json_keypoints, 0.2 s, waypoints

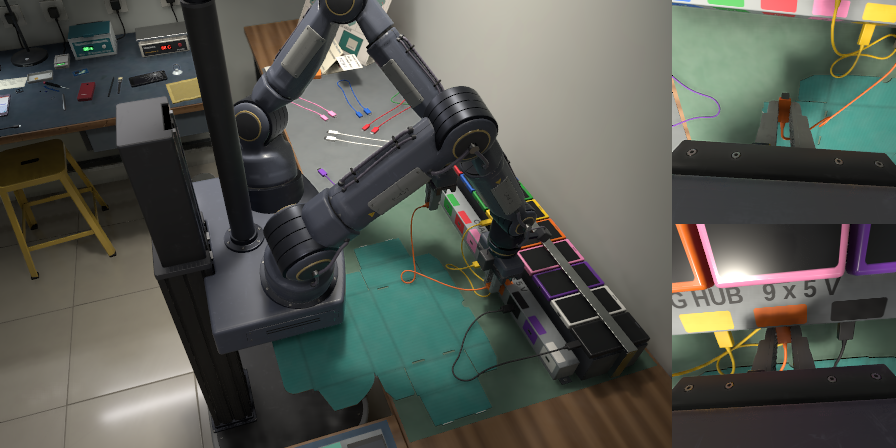R 490 -214 37, 1 0 -100, 0 -100 0, 15. L 412 -26 146, 0 0 -100, -1 -100 0, 12. Base. Camera -52 -841 998, 19 68 -71, 96 -29 -2
{"right": {"points": [488.9, -214.2, 157.1, 489.9, -196.5, 37.2, 489.9, -231.2, 37.1]}, "left": {"points": [412.0, -26.2, 265.8, 411.6, -42.1, 145.8, 411.8, -10.3, 145.7]}, "base": [0.0, 0.0, 0.000]}

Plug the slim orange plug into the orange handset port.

{"right": {"points": [486.6, -212.9, 158.8, 486.7, -190.7, 38.6, 486.8, -236.5, 38.9]}, "left": {"points": [412.4, -26.3, 265.7, 411.6, -36.1, 145.7, 411.7, -16.1, 145.8]}, "base": [0.0, -0.5, 0.000]}
